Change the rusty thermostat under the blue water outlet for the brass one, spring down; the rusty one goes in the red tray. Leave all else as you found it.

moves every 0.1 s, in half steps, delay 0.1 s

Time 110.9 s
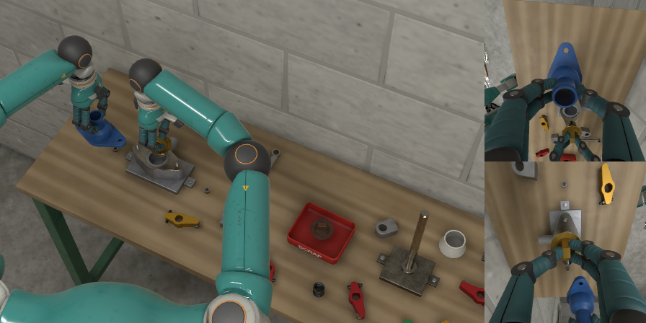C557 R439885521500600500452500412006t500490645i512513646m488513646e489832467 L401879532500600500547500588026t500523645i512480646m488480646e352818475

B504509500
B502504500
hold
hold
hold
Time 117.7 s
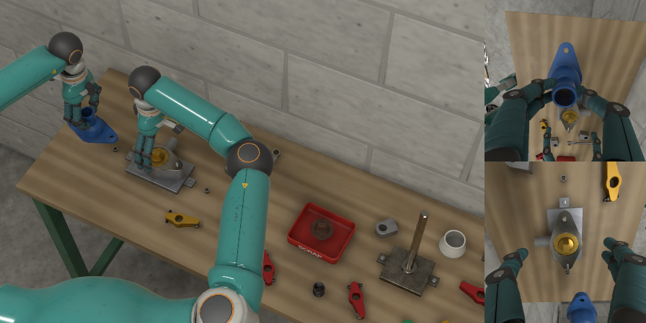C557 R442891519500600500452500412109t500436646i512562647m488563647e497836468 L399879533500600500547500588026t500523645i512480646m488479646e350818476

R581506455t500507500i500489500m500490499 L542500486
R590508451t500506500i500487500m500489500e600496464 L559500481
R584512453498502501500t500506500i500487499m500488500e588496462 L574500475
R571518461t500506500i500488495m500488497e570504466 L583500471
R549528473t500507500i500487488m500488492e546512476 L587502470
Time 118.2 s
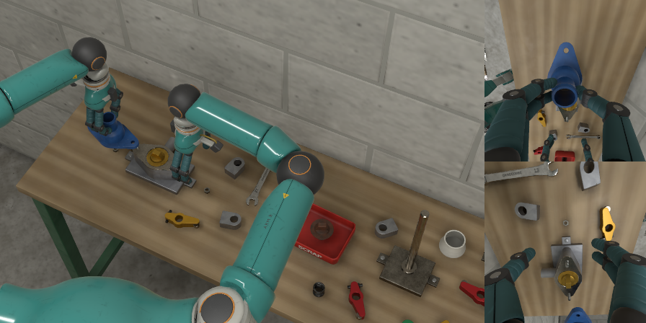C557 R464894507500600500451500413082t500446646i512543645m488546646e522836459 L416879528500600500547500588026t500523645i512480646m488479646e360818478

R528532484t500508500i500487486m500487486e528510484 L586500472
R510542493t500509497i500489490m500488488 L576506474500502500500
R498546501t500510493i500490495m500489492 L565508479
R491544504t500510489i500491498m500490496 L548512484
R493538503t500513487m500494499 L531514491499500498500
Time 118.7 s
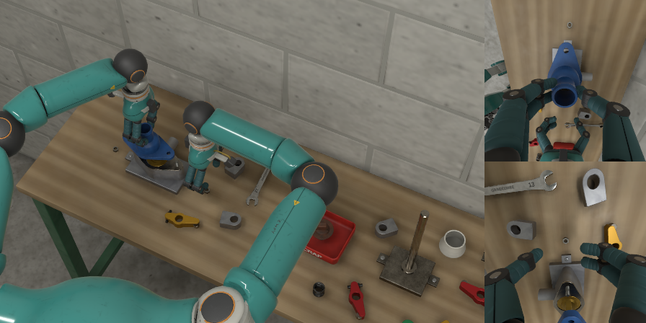C557 R467905505500600500451500413048t500461639i512525631m488527631e524841457 L435881521500600500548500588026t500523645i512480646m488479646e374819478

R494526502t500510491i500495500m500495500 L514514496
R496516502t500508495i500496500m500495500 L504512498
Rt500506498
Rt500505500m500497500
R500500500t500505500i500501500m500500499
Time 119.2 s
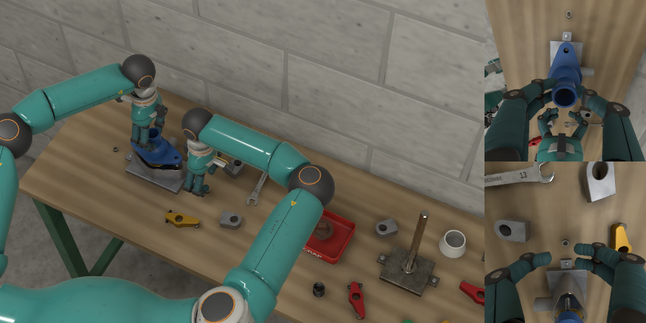C557 R466909505500600500451500413028t500474629i512519630m488520631e524843458 L437884521500600500548500588026t500523645i512480646m488479646e375820478

Rt500505499i500498499m500498499
Rt500503500i500499500m500499500
Rt500502499i500497499m500498500
Rt500506497i500494498m500494498
Rt500501500i500499500m500499500
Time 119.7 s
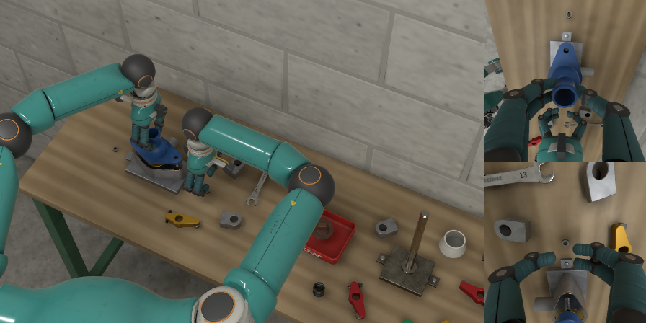C557 R466909505500600500451500413022t500479629i512518630m488518630e524843458 L437884521500600500548500588026t500523645i512480646m488479646e375820478

Ri500503501m500502501
Rt500498502 L500502500
L498506501
L498506501
L498504501
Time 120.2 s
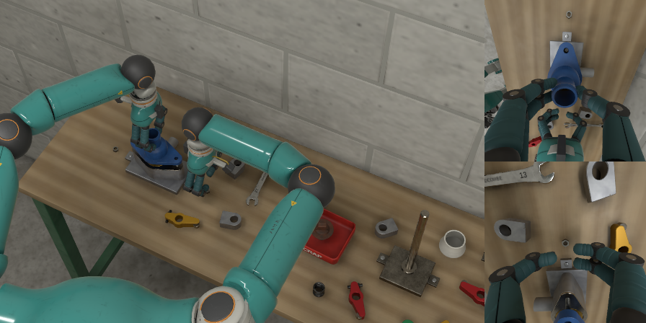C557 R466909505500600500451500413022t500480629i512519630m488519631e524843458 L436885521500600500548500588026t500523645i512480646m488479646e375821478

L500506500
L500508500
L500508500
L500506500
hold
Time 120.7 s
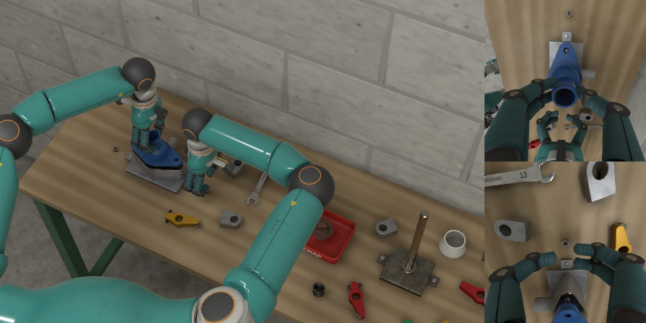C557 R466909505500600500451500413022t500480629i512519630m488519631e524843458 L436887521500600500548500588026t500523645i512480646m488479646e375822478

L500500500
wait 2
L500504500
L500508500
L500510500
L500510500
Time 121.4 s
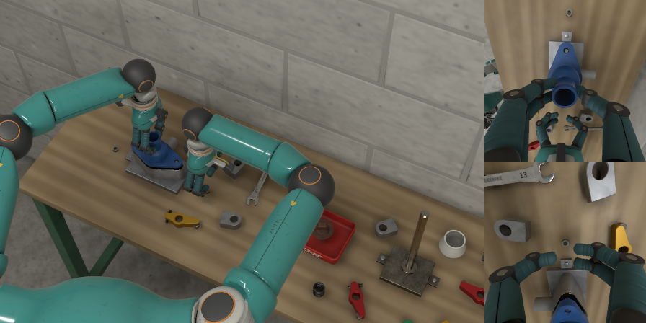C557 R466909505500600500451500413022t500480629i512519630m488519631e524843458 L436889521500600500548500588026t500523645i512480646m488479646e375823479

L500510500
L500508500
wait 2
Lt500476490i500515495m500517494
Lt500485496i500511498m500511498
Lt500505505i500487505m500488505
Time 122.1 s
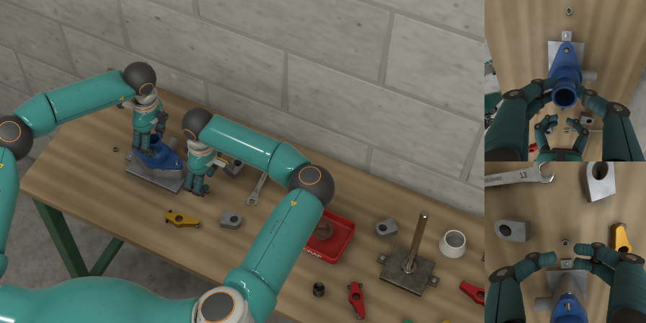C557 R466909505500600500451500413022t500480629i512519630m488519631e524843458 L436890521501600500548500588027t500523645i512479646m488479646e375824479

L499504498t500534506i500469506m500469506
Lt500545502i500457502m500457502
L500500500t500541495i500466497m500466497
Lt500524494i500474494m500475494
Lt500510497
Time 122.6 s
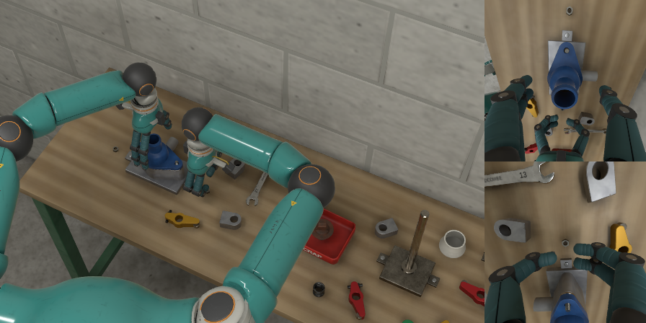C557 R466909505500600500451500413022t500480629i512519630m488519631e523843458 L436891521500600500548500588119t500570647i512434649m488434649e375824479

hold
L498500501t500497499i500502499m500502499
L490500507t500489499i500511499m500511499
L478498514i500511500m500511500
L457500522t500490499i500510499m500511499
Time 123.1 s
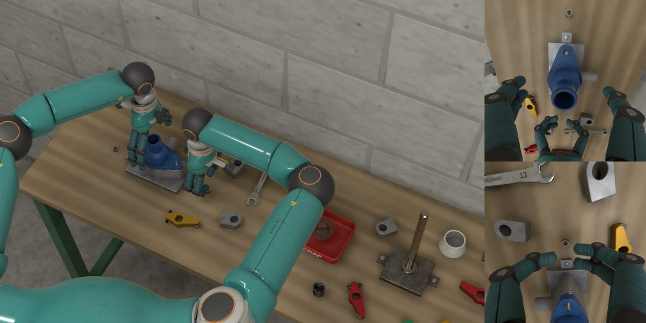C557 R466909505500600500451500413022t500480629i512519630m488519631e524843458 L434890522500600500548500588110t500564646i512437647m488437647e373824479

L442502531500502500500t500493500i500511500m500511500
L428510539t500494500i500511500m500511500
L421518544t500495500i500512500m500512500
L425528543t500494499i500512497m500512496
L435536536501502502500t500493500i500512493m500512492
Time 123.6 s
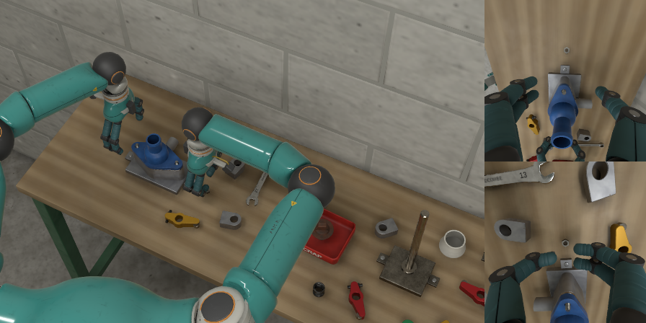C557 R466909505500600500451500413022t500480629i512519630m488519631e524843458 L415894533501600500548500588083t500554646i512454646m488455646e363827480

L453546527t500492500i500513486m500513485
L468548518t500491498i500512487m500512488
L484546509t500491493i500510491m500510492
L494542502t500491490i500510496m500510497
L500532500t500487486i500506499m500506499
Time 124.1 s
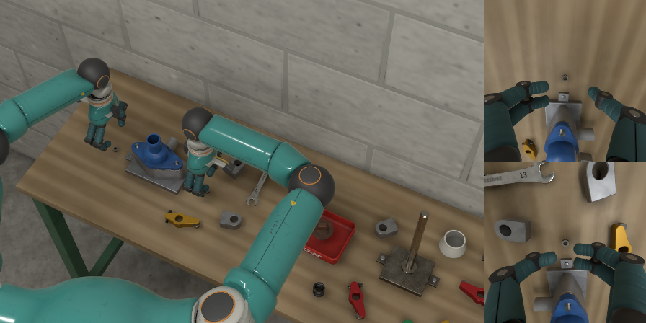C557 R466909505500600500451500413022t500480629i512519630m488519631e524843458 L407906537500600500549500587050t500540639i512473631m488473631e360834481

L502520499t500489490i500505500m500505500
L502508499t500491494i500505500m500505500
Lt500494498i500505500
Lt500495500
Lt500493500
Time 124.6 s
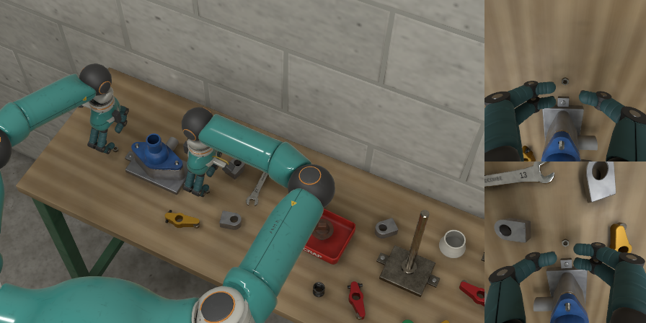C557 R466909505500600500451500413022t500480629i512519630m488519631e524843458 L407909537500600500549500587029t500526629i512480630m488480630e360836481

Lt500495499i500501499m500502499
L500500500t500498500i500500501m500501500
Lt500498499i500503499m500503499
Lt500494498i500506498m500506498
Lt500499500i500501500m500501500
R500504500 L500504500t500500501i500497501m500497501
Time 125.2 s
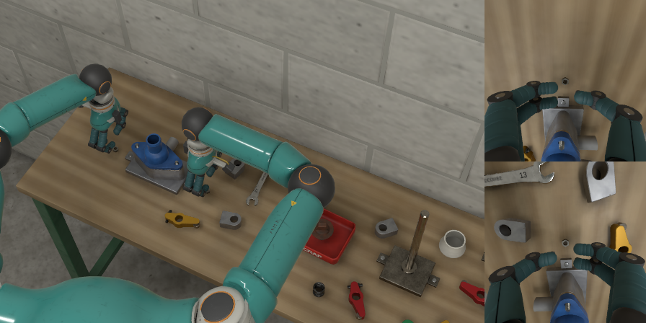C557 R466909505500600500451500413022t500480629i512519630m488519631e524843458 L407909537500600500549500587017t500518628i512485629m488485629e360836481

R501510502 L500510500t500502502
R501518502 L500518500
R500524500 L501524502i500499500
R500528500500502500500 L501530502
R501530502 L500530500e507510501
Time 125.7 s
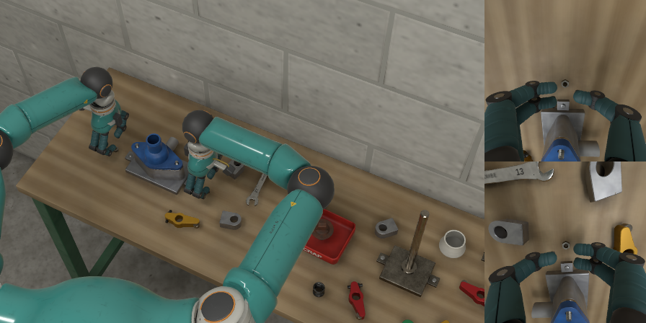C557 R466914506500600500451500413022t500480629i512519630m488519631e523846458 L408914537500600500549500587022t500520630i512481630m488481630e361839481

R500528500 L500528500500498500500
R500524500 L500522500
R500518500 L500518500
R500512500 L500514500
R500508500 L500510500
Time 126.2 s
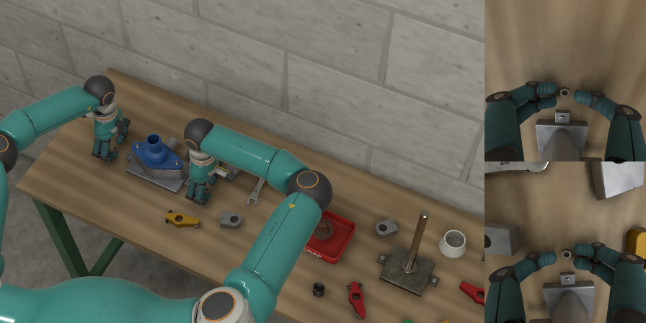C557 R467920506500600500450500413022t500480629i512519630m488519631e523849458 L408920537500600500548500588022t500520630i512481630m488481630e362841481

R500506500
hold
hold
Rt500506500i500495500m500495500 Lt500495500i500505500m500505500
hold
Rm500495500
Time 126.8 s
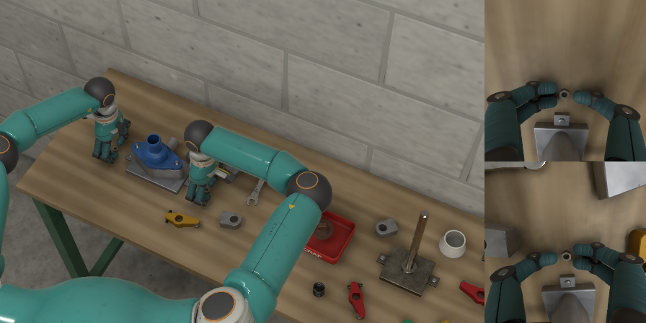C557 R467921506500600500450500413015t500484629i512516630m488516630e523849458 L408921537500600500548500588016t500517629i512484630m488484630e362842481

Rt500503500i500496500m500495500 Lt500497500i500505500m500505500
Ri500496500m500495500
Rt500503500i500496500m500495500 Lt500497500i500505500m500504500
Rt500503500i500496500m500495500 Lt500497500i500505500m500504500
Rt500504500i500496500m500496500 Lt500497500m500504500
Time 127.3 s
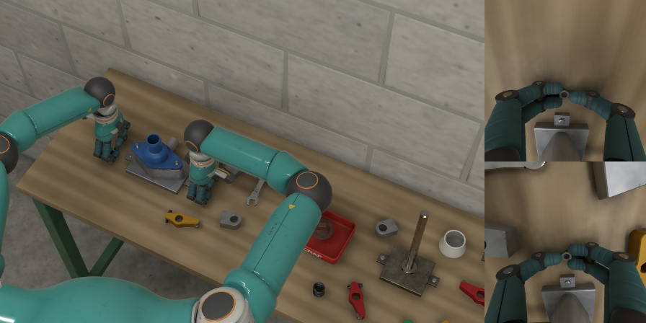C557 R467921506500600500450500413005t500488629i512511630m488509630e523849458 L408921537500600500548500588006t500513629i512490630m488490630e362842481

Rt500499500i500496500m500495500 Lt500496500i500505500m500504500
Rt500498500i500495500 Lt500502500i500505500m500505500
Rt500501499i500500499m500499499 Lt500501500i500501500m500501500
Rt500505498i500500499m500500499 L501504502t500498499i500501499m500501499
Lt500495498
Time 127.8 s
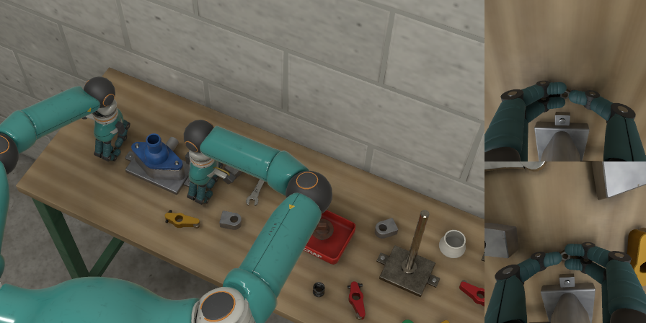C557 R467921506500600500450500413003t500488629i512509630m488507630e523849458 L407921537500600500548500588003t500513629i512493631m488492630e362842481

Ri500499499m500499499 Li500502499m500501499
R500498500i500498499m500498499 L500500500m500502499
R500492500 L500492500
R500484500 L500484500
R500478500 L500478500
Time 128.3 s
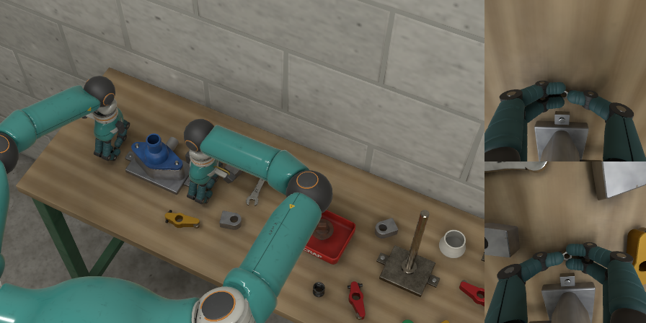C557 R467919506500600500450500413003t500489629i512509630m488508630e523849458 L407919537500600500548500588002t500511629i512492631m488492630e362841481

R500472500 L500472500
R500466500 L500466500
R500470500 L500470500
hold
hold
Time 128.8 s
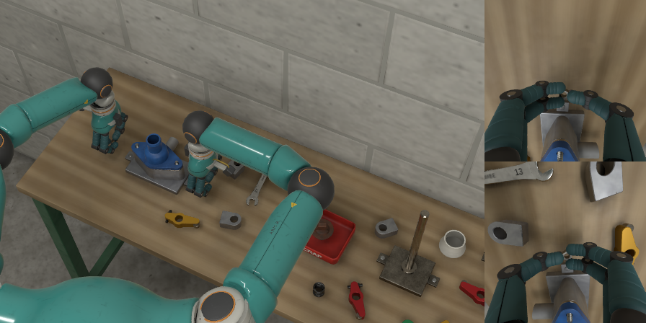C557 R467912506500600500450500413003t500489629i512509630m488508630e523845458 L407912537500600500548500588002t500511629i512492631m488492630e361837481

hold
hold
R498490501e498488501 L502490499
R498480501 L504480498
R496468502500498500500 L505464496500498500500
R494460502500494500500 L508456494500494500500
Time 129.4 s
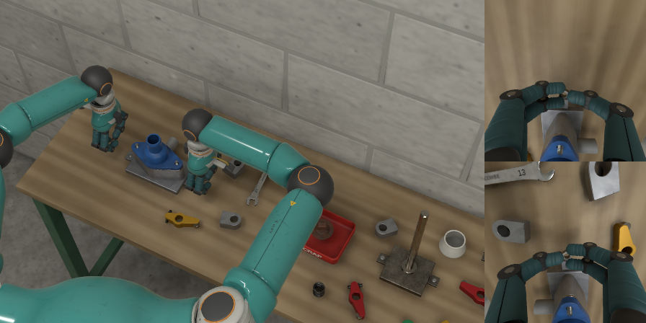C557 R466909506500600500450500413003t500489629i512509630m488508630e523843458 L408909537500600500548500588002t500511629i512492631m488492630e361834481

R492454506500484500500 L511450495500492500500
R490458507500476500500 L511456491500490500500
R488468507499470498500 L512468493500488500500
R488480507500468500500 L508482494500490500500
R491488504500474500500 Lt500498500i500503498m500503499
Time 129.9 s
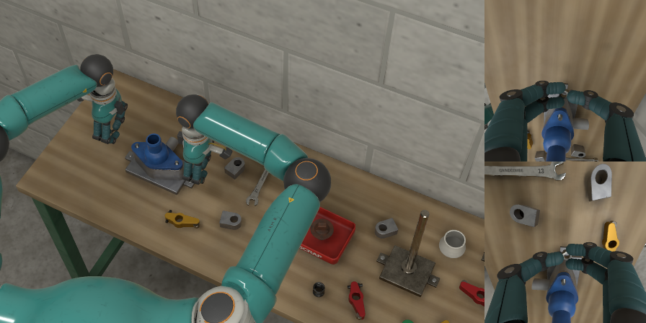C557 R464899507500600500469500405003t500489629i512509630m488508630e520839460 L411898535500600500540500592002t500511629i512492631m488492630e361829480

R494494502500482500500 L502498499499498498500
hold
hold
R500500500 Lt500496498
hold
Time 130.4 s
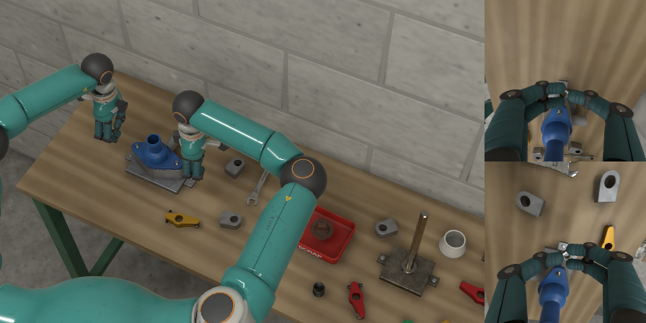C557 R462898508500600500480500402003t500489629i512509630m488508630e520839460 L411898535501600500539500592002t500512630i512493631m488492631e361829480

hold
R493502503 L507502495
R484502509 L516502491
R474502515t500502500i500497499 L527502486
R463504520 L537504480
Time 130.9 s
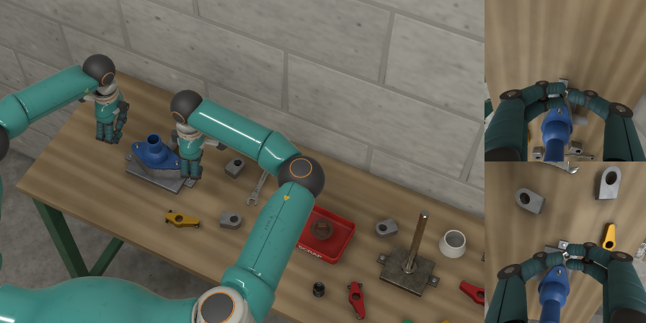C557 R460898509500600500479500402003t500489629i512509630m488508630e516839462 L413898534501600500539500592002t500512630i512492631m488492631e362828480

R457506522e456498519 L542506476
R459504522502500499500m500496498 L540506476
R467506519 L533506481
R477508512 L523506488
R490508507 L511508495
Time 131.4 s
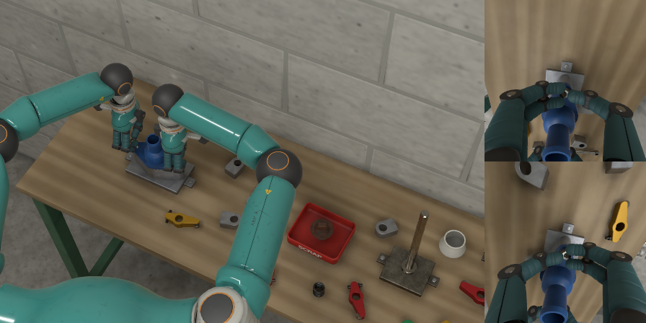C557 R450900515500600500479500402002t500489630i512509630m488507630e506840466 L423900528500600500539500592002t500512630i512492631m488492631e367829480

R497506503 L504508498
R500506500 L500506500
R500506500 L500506500
R500506500 L500506500
R500506500 L500508500
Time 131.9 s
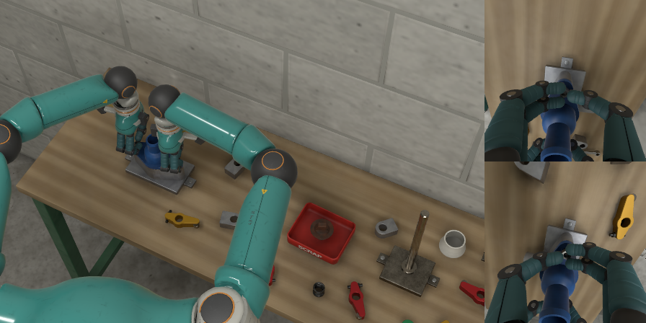C557 R449901515500600500479500402002t500489630i512509630m488507630e505841466 L424901528501600500539500592002t500511630i512492630m488492631e367829480

Rt500503498 L500510500
R500508500500502500500 L500512500499504503500
R502508499498518501500 L499512498499520503500
R502508499498538501500 L499510498500538500500
R503508501498554501500 L499510498500552500500
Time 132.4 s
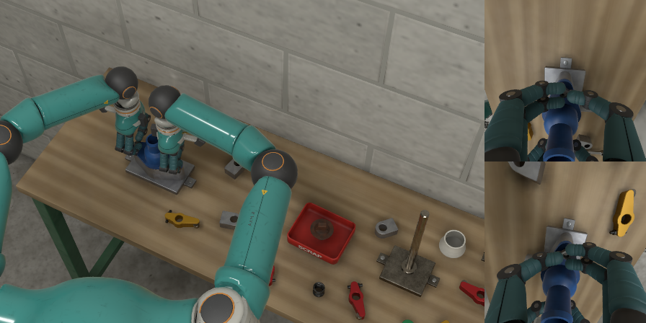C557 R449901515500600500466500406002t500488629i512509630m488507630e505841466 L424901528500600501551499586002t500511629i512492630m488492630e367830480

R502508499500558500500 L499510498498556501500
R502506499500538500500 L500510500498538501500
hold
hold
Rt500503499m500498500 Lt500498499
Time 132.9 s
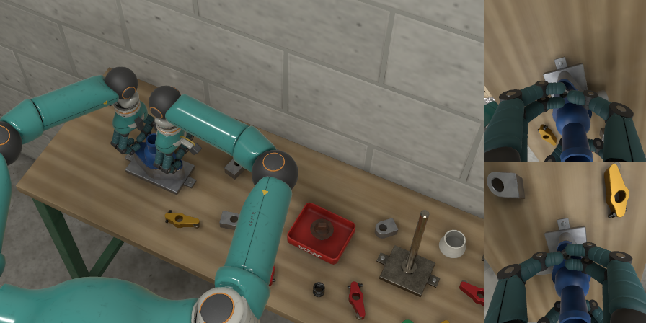C557 R449901515500600501442501419002t500488629i512508630m488507630e506841466 L424901528500600500572499569002t500511629i512492630m488492630e367831481

Rt500501500i500499500m500499500 Lt500499500i500501500m500501500
Rt500499500i500501500m500501500 Lt500501500i500499500m500499500
Rt500498500i500502500m500502500 Lt500502500i500498500m500498500
Rt500496500i500504500m500504500 Lt500504500i500496500m500496500
R500504500t500495500i500505500m500505500 Lt500505501i500495500m500495500
Rt500494500i500506500m500509500 Lt500507501i500492500m500492500
Rt500497500i500505501m500508501 Lt500503500i500494500m500494500
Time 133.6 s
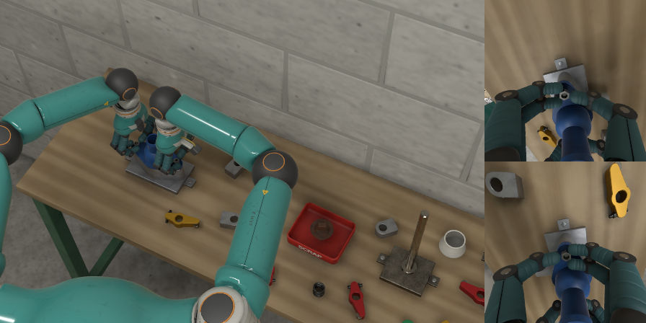C557 R449902515500600500442500419013t500483629i512514630m488513630e506842466 L424902528500600500573500569013t500517629i512487630m488487630e367831481

Rm500505501 Lt500501500
Li500499501
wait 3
R500494500 L500496500
R500488500 L500488500500498500500
R500480500500494500500e498482501 L500480500500484500500
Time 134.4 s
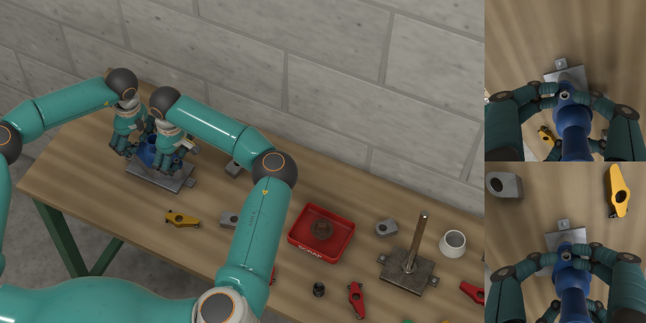C557 R449901515500600500442500419019t500481629i512517631m488517631e506841466 L424902528500600500572500569018t500518629i512483631m488483630e367831481

R503476501499488498500 L500476500500468500500e506478498
R503474501499486498500 L500474500500462500500
R500476500500486500500 L501474502500464500500
R500484500 L500486500498476501500
hold
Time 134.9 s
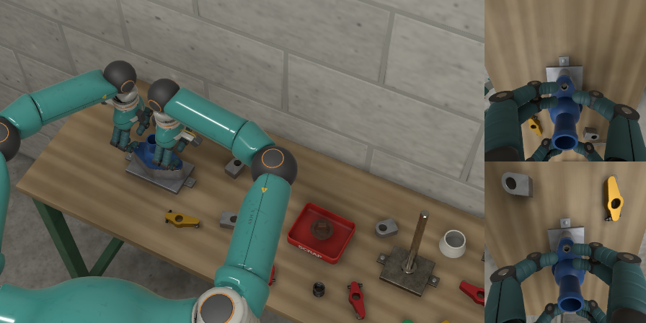C557 R450895515500600500451500413019t500481629i512517631m488517631e505837466 L424895528500600500550500586018t500518629i512483631m488483630e368826480

hold
hold
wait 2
L502500499
hold
hold
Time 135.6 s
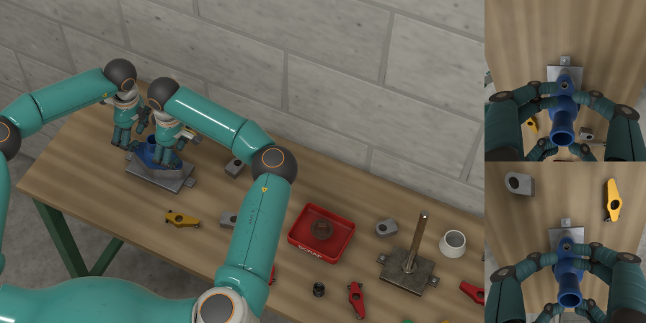C557 R450895515500600500451501413019t500481629i512517631m488517631e505837466 L425895528500600500549500587018t500518629i512483631m488483630e368826480

hold
Lt500502502i500498502m500498502
Lt500513511i500486511m500486511
Lt500531517i500465517m500466517
Lt500545514i500456513m500456514
Lt500543505i500462505m500462505
Lt500526499
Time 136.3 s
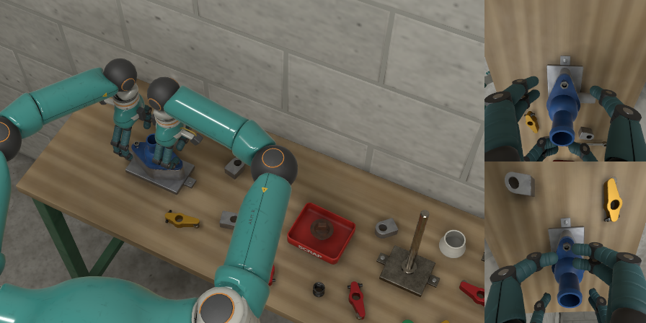C557 R450895515500600500451500413019t500481629i512517631m488517631e505837466 L425895528500600500549500587107t500563648i512439649m488439649e368826480

Lt500512498i500487498m500487498
Lt500504499
hold
Rt500498502i500502502m500502502
Rt500490510i500514511m500514511
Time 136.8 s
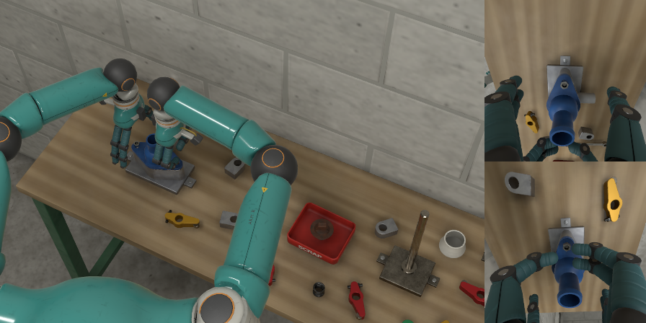C557 R450895515500600500451500413019t500481630i512517631m488518631e505837466 L425895528500600500549500587126t500575646i512426647m488426647e368826480

Rt500469517i500535517m500534517
Rt500455514i500544513m500543513
Rt500457505i500538505m500537505
Rt500475500
Rt500487498i500513498m500513498
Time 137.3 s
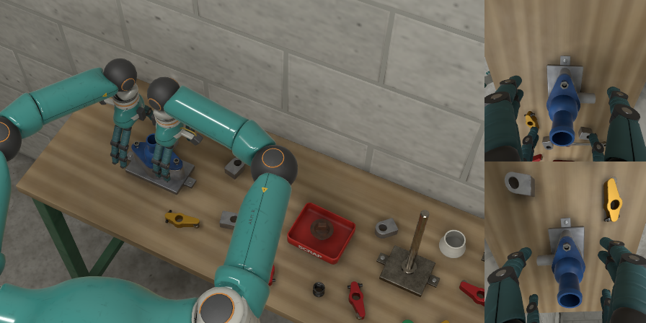C557 R450895515500600500451500413120t500430647i512567648m488567648e505837466 L425895528500600500549500587126t500575646i512426647m488426647e368826480

hold
Rt500498499
R498500501500498500500t500505500i500496500m500496500 Lt500495500i500505500m500505500
Rm500495500
Rt500505500i500496500 Lm500504500
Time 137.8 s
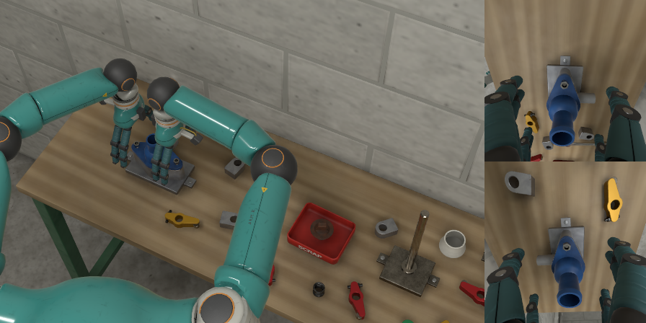C557 R449895515500600500451500413123t500429646i512569647m488569647e505837466 L425895528500600500549500587124t500571646i512430647m488430647e368826480

Rt500504500i500496500m500496500 L500500500500502500500t500497499i500504499m500504499
R500498500500498500500m500496500 L499498498t500497500i500504500m500504500
R499498498t500503500i500496500m500496500 L499498498500502500500t500496500i500504500m500504500
R499498498501496502500t500503499i500497499m500496499 L499498498500502500500t500497500i500505500m500505500
Ri500497499m500496499 L500500500500504500500t500497500
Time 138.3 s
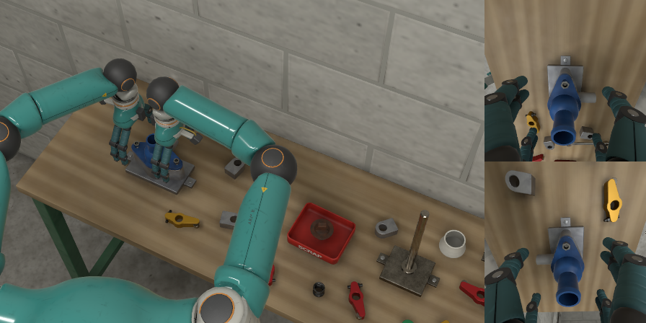C557 R449894515500600501453500412111t500435646i512563647m488562647e505837466 L424895527500600500551500586113t500566646i512437647m488436647e368826480

R500500500500498500500t500503500i500496500m500496500 L500498500t500497500i500504500m500504500
R497500499500498500500t500503500i500495500m500495500 L499498498499502498500t500497500i500504500m500504500
R497498499500496500500t500504500i500495500m500494500 L499498498499502498500t500497500i500504500m500505500
Rt500504500i500495500m500495500 L500500500500504500500t500497500i500504500m500505500
R500498500500498500500t500503500i500495500m500494500 L500500500t500497500i500505500m500505500
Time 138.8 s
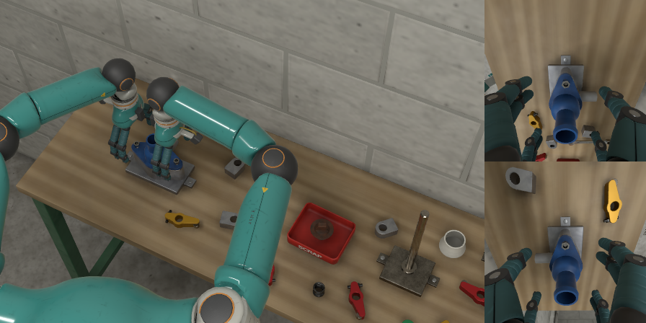C557 R449894515500600501455500411099t500440646i512557647m488555646e505837466 L424894527500600499553500585101t500561646i512443647m488443647e367826480

R499498498501496502500t500503500i500495500m500494500 L499498498500502500500t500497500i500505500m500505500
Rt500503500i500495500m500494500 L499498498499502498500t500497500i500505500m500505500
R499500498500498500500t500504500i500495500m500494500 L500498500499504498500t500496500i500505500m500505500
R498500501500498500500t500504500i500495500m500494500 L500500500t500496500i500505500m500505500
R498498501500496500500t500505500i500495500m500495500 L499498498500502500500t500496500i500505500m500505500
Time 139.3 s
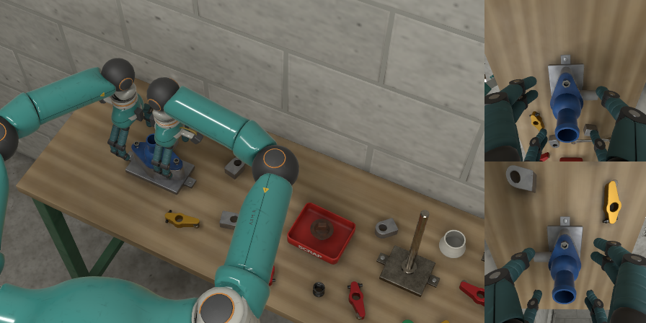C557 R449894515499600501458500409086t500445646i512549647m488546646e506837466 L424894527501600499555500583088t500556646i512450647m488451647e367826480

Rt500505500i500495500m500495500 L499498498500502500500t500496500i500505500m500505500
R499498498500498500500t500505500i500495500m500495500 L500498500500504500500t500496500i500505500m500505500
R499498498500498500500t500504500i500495500m500495500 Lt500496500i500505500m500505500
R499498498501496502500t500504500i500495500m500495500 L501500497500502500500t500495500i500505500m500505500
Rt500504500i500495500m500495500 L499498498499502498500t500495500i500505500m500505500
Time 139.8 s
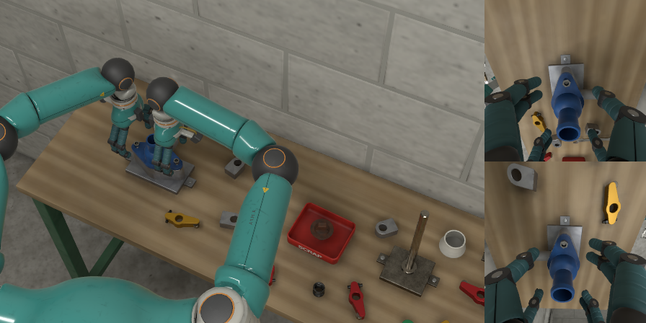C557 R448893514499600501460500408072t500452645i512542646m488539646e506837465 L424894526501600499557500582075t500550646i512457647m488458647e366826480

R500500500500498500500t500504500i500495500m500495500 L499498498499504498500t500496500i500505500m500505500
R498498501500498500500t500504500i500495500m500495500 L499498498t500496500i500505500m500505500
R497498499500496500500t500505500i500495500m500495500 L499498498500502500500t500496500i500505500m500505500
Rt500505500i500495500m500495500 L500498500500502500500t500496500i500505500m500505500
R499500498500498500500t500505500i500495500m500495500 L500500500500504500500t500496500i500505500m500505500
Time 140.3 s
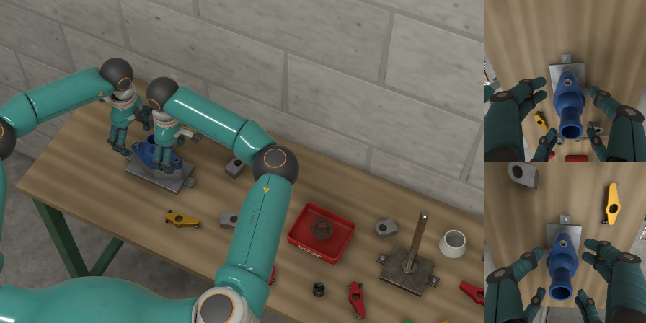C557 R448893514498600501463500407058t500458645i512535647m488532646e506837466 L424893526502600499559500580062t500544646i512464647m488465647e366825480

R499498498500498500500t500505500i500495500m500495500 Lt500496500i500505500m500505500
R500498500501496502500t500505500i500495500m500495500 L499498498500502500500t500495500i500505500m500505500
R500498500t500505500i500495500m500495500 L499498498500502500500t500495500i500505500m500505500
R499500498500498500500t500505500i500495500m500495500 L499498498499504498500t500495500i500505500m500505500
R499500498500498500500t500505500i500495500m500495500 Lt500495500i500505500m500505500
